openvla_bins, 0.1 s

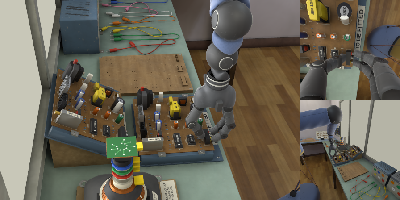R 168 94 1102, -3 77 64, 99 -5 10, 17, tips 0 -21 176, 15 19 178, -15 19 178. Base. Camera 1591, 3 -77 -64

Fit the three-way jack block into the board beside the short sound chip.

128 130 130 128 128 128 3 128 131 126 128 126 127 128 126 127 128 128 128
